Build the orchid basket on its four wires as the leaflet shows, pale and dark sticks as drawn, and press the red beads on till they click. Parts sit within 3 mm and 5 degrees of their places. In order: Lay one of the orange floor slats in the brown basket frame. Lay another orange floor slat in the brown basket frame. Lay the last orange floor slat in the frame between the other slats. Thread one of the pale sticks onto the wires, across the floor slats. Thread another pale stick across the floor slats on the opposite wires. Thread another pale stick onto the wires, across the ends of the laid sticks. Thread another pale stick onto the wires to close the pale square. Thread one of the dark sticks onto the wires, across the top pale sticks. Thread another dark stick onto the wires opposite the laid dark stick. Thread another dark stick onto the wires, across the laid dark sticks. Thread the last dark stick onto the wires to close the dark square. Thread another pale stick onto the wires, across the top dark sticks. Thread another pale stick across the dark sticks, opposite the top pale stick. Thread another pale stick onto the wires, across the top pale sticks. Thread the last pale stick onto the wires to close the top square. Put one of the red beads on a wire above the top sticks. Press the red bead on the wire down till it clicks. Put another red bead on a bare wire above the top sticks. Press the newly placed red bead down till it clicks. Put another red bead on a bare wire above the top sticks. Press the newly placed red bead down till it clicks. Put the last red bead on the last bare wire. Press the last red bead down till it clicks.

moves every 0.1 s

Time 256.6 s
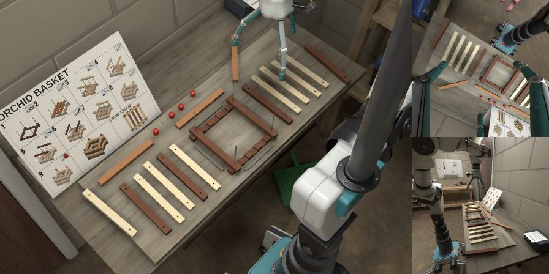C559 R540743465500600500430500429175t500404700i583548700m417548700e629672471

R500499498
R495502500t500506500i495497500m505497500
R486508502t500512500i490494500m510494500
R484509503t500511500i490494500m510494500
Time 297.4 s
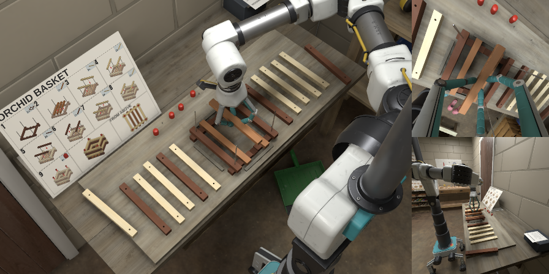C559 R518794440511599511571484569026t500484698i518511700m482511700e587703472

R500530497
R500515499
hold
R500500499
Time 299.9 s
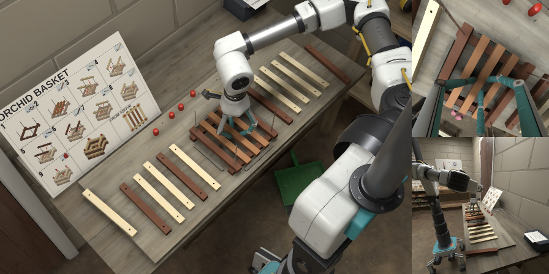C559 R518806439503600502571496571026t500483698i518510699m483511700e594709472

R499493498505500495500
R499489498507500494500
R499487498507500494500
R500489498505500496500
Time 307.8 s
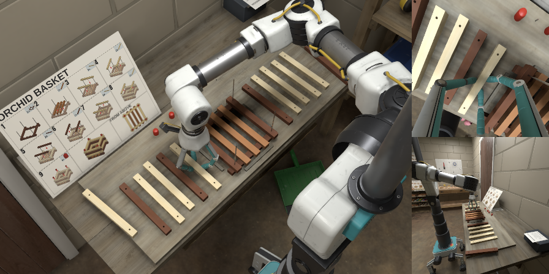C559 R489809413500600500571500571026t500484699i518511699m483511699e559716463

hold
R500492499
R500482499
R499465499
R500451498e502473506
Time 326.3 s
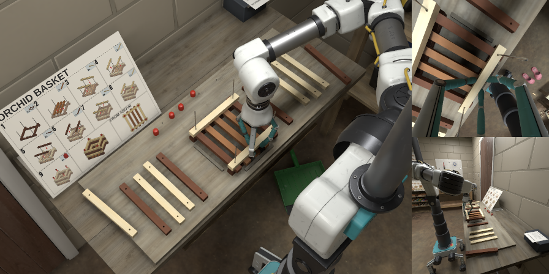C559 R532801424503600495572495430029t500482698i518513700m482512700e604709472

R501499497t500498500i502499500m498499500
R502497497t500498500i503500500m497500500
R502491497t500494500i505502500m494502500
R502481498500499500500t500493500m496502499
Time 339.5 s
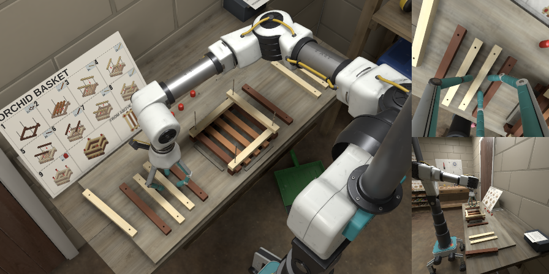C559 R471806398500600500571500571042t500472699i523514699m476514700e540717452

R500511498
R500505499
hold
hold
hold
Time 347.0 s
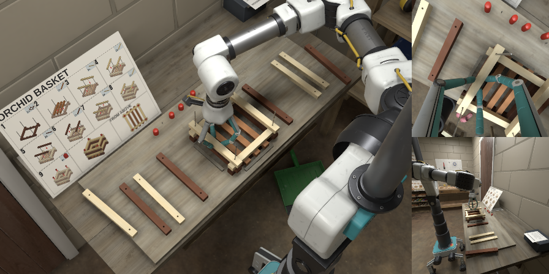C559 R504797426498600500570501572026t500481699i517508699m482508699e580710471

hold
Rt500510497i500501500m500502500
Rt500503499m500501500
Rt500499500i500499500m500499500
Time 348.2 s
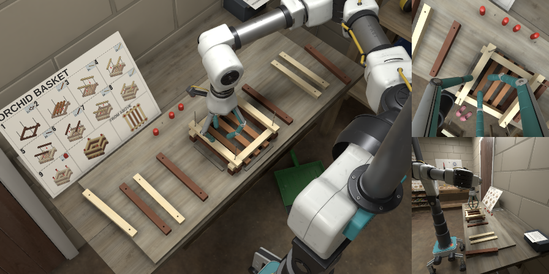C559 R508789430498600500570501572041t500473700i524513700m476513699e585706472

R539484539
R545490546500501499500
R547496548
R547501548
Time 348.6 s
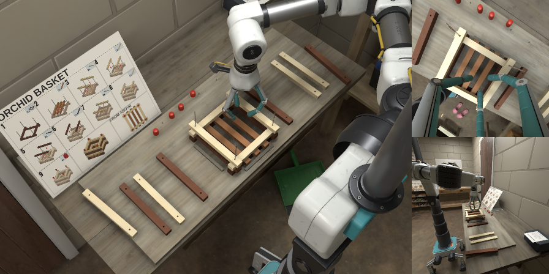C559 R524786447499600499570501571041t500473700i524514700m476513699e606703472

R547505547e559494488
R546510546e553495486
R544517544501501499500e546497486
R536527535
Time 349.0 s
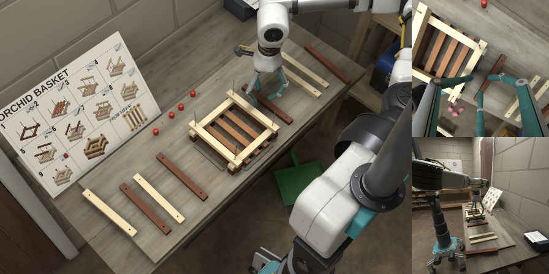C559 R540791464499600500571501571042t500473700i524514700m476513699e626701468

R526532525
R514529513
R505522505
R500511500
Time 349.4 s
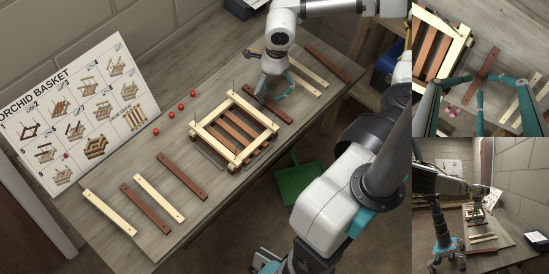C559 R545801469499600500571501571042t500473700i524514700m476513699e631703466

hold
hold
R500499498
hold
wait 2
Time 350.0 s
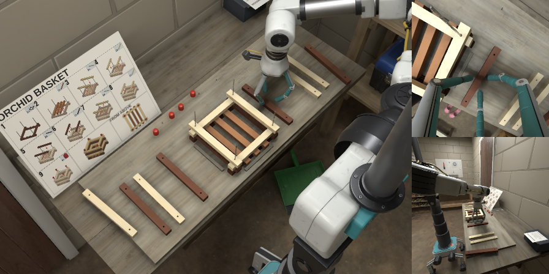C559 R545802469499600500571500571042t500473700i524514700m476513699e630704466

R501505499
R502512499
R502516499
R501516499
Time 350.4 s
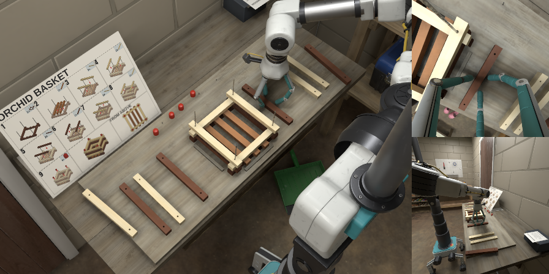C559 R546806470500600500571500571042t500473700i524514700m476513699e630705466

R500511498
hold
R500500499
hold
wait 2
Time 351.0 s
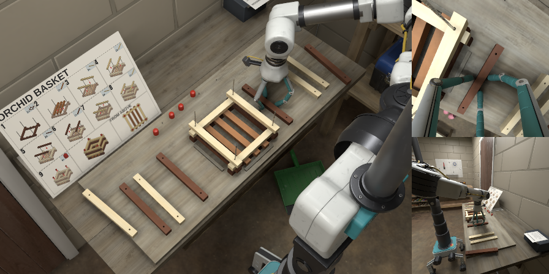C559 R546809469499600500571500571042t500473700i524514700m476513699e630706466

Rt500507501i493496500m506497501
Rt500511498m506497500
Rt500512498
Rt500513497m502499500
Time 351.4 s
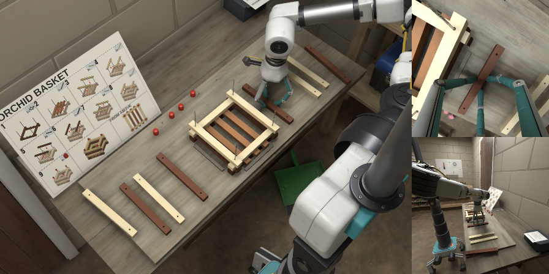C559 R546809469499600500571500571028t500482699i518512700m481512700e630706466

Rt500513496i498498499m503497499
Rt500513495i497495498m504494499
Ri496491498m505490499
Ri496487497m506486497
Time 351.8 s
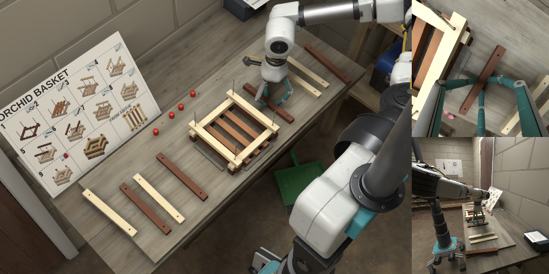C559 R546809470500600500571500571027t500485698i518513700m482513701e630706466

Ri495485497m507484497
Ri493485496m506485496
hold
hold
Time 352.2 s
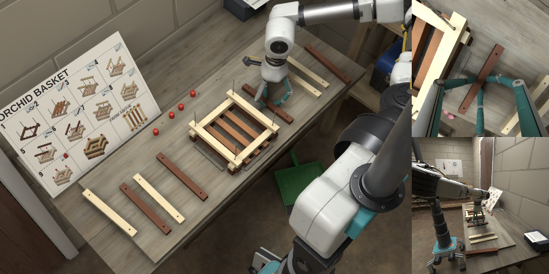C559 R546809470500600500571500571026t500482698i518509699m483510700e630706466

R500492498
R500484498500501500500
R500471499500507500500
R500460498500515500500
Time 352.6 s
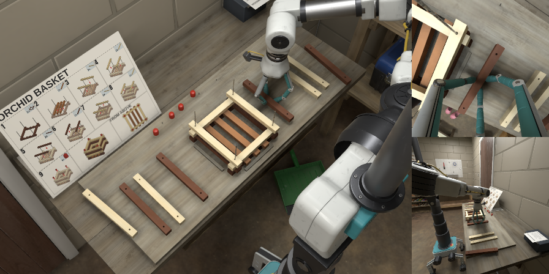C559 R546802470499600500574500567026t500482698i518509699m483510700e631705466

R500450498500525499500
R500445499500532499500
R499443498500535500500e507483498
R497445497500535500500
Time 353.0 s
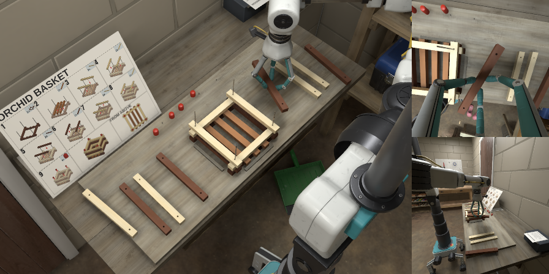C559 R546783470500600500594500534026t500482698i518509699m483510700e633700465

R493453494500532500500
R486463491500529500500
R476475487499528499500
R467484483500529499500
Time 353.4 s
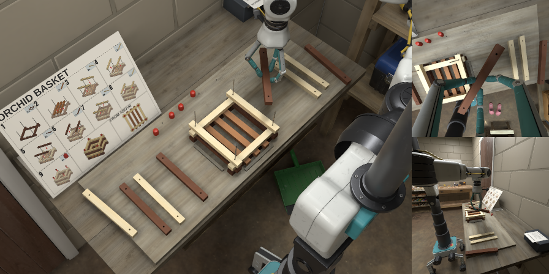C559 R540771466500600500600500497026t500482698i518509699m483510700e630696467

R458492478500532500500
R453497475500535500500
R450500473500537500500e449501511
R449501473500537500500e448500509
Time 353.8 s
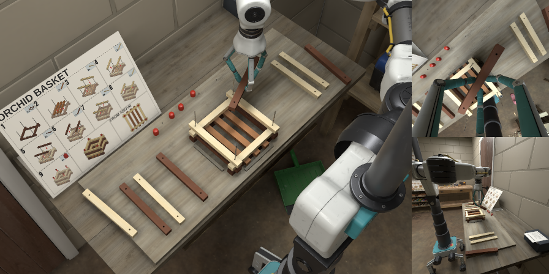C559 R523770458500600500589500455026t500482698i518509699m483509700e612697472

R452501474500533501500e453500506
R458501477500527501500
R469499482500517501500
R478499487500509500500
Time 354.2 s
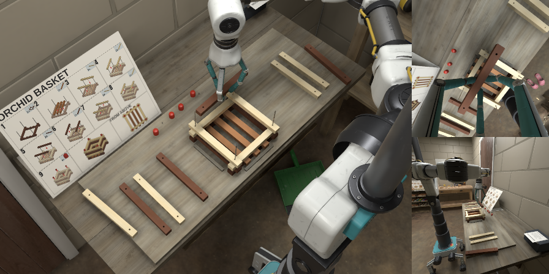C559 R509771451500600500572500431026t500482698i518509699m483509700e595697473

R489499492
hold
hold
hold
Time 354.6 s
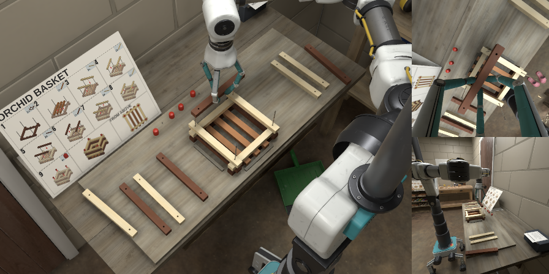C559 R507771450500600500571500430026t500482698i518509699m483509700e592697473

hold
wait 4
R498499499
R497500501499501499500
R495500502498501498500
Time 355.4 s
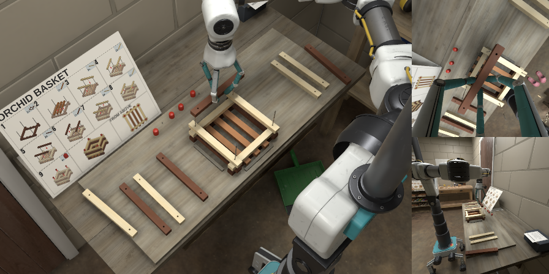C559 R506771450501600499571499429026t500482698i518509699m483509700e592697473

R495501503
R495501504498500498500
R495501504498500498500
R495501503
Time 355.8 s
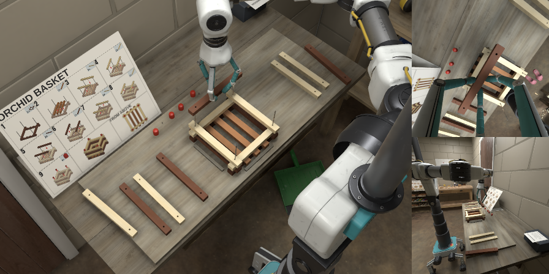C559 R505772452503600496570495429026t500482698i518509699m483509700e589698473

R496501501499500499500
R499502500
R500503499
R500505499
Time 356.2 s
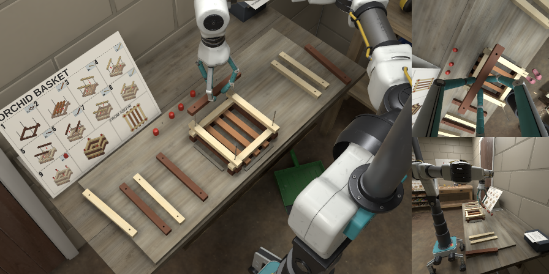C559 R504773452504600495570494429026t500482698i518509699m483509700e588698473

R500506499
R500506498
R500505498
R500505498
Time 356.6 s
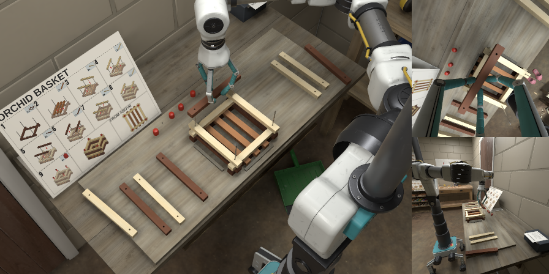C559 R504775452504600495570494429026t500482698i518509699m483509700e588699473

R500504498
hold
hold
hold
R500503499
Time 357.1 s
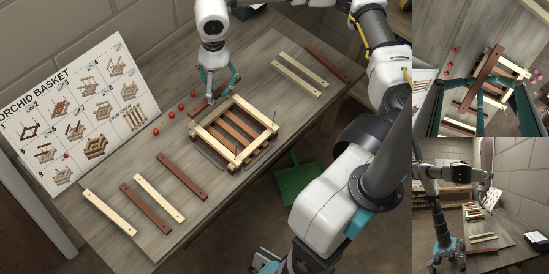C559 R504777452504600495570494429026t500482698i518509699m483509700e588700473

R500509499
R500520499
R500527498
R500530498
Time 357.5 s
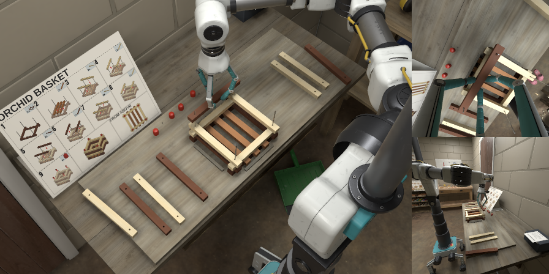C559 R504783452504600495570494429026t500482698i518509699m483509700e588703472

R500528498
R500521498
R500514498
hold
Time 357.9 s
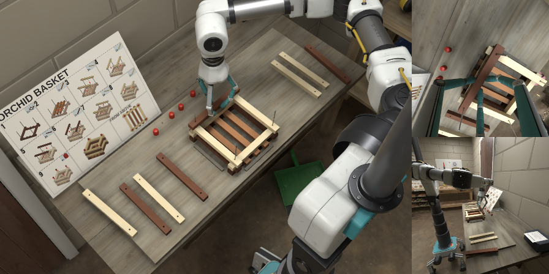C559 R504792452504600495570494429026t500482698i518509699m483509700e587707472

R500502499
hold
hold
Rt500511497i500501500m500501500
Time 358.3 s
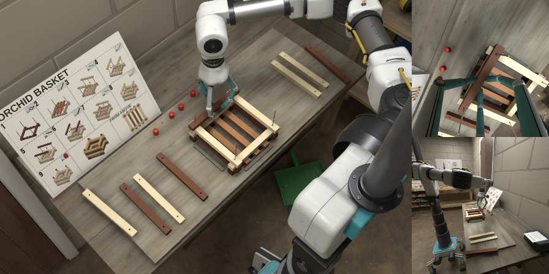C559 R504792452504600495570494429026t500482698i518509699m483510700e587707472

Rt500504499i500501500m500501500
Rt500499500i500499500m500499500
Rt500497500i501498500m499498500
R501498497t500497500i502499500m498499500
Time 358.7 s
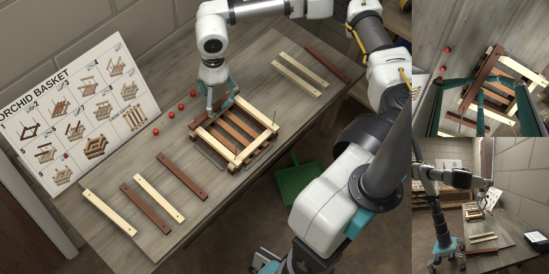C559 R504792452504600495570494429030t500479699i519511700m481511700e587707472

R501497497t500498500i503500500m498500500
R501491497t500495500i505502500m494503500
R500484497t500495501i504503500
R499471495500495500500m497502500
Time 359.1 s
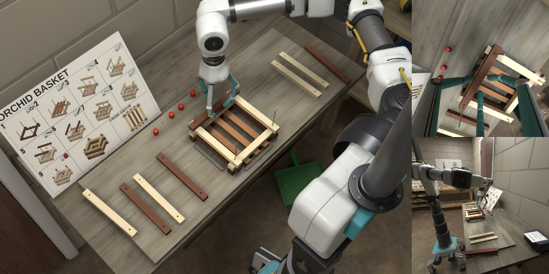C559 R504789452504600495571494429041t500474699i524513700m476514700e588706472

R496461491500488500500m500500499e499481502
R491457483500480501500t500499500
R486459473500473501500
R481467462500468501500
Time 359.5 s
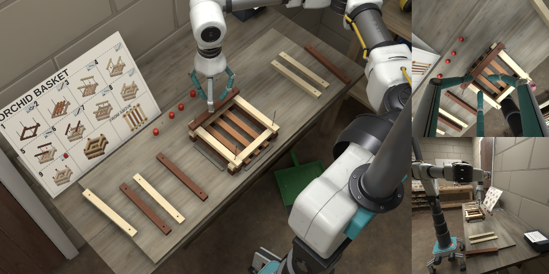C559 R501774445504600496587495450042t500473699i524514700m476513699e584700472

R476474454500465501500
R473484447500463501500
R471492444500462502500
R471502444500462502500
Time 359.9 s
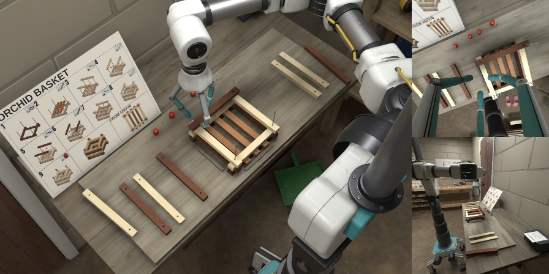C559 R491769427503600498600497494042t500473699i524514700m476513699e569697469

R472511447500463502500
R475523452500463502500
R479532459500464502500
R484543467500464502500e476519487
